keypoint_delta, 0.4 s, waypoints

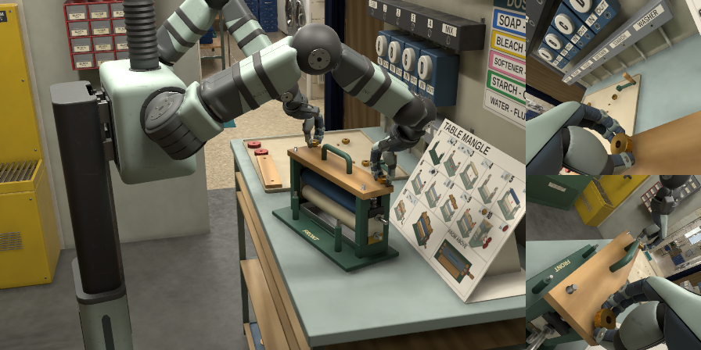R 255 544 1305, 3 100 3, -43 -1 90, 19, tips 11 24 104, 21 55 105, 6 56 105, -8 34 51. L 117 545 1572, 6 100 3, -57 6 -82, 19, tips 13 -23 104, 20 -55 105, 5 -54 105, -8 -34 51. Base. Camera 1605, -1 38 93, 100 3 0

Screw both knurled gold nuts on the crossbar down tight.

R499500501489500509514500487t504515496i498491497m500494498r500500498 L500499502506500513499502480t502479493i499509497m500510496r500500498 B500500500
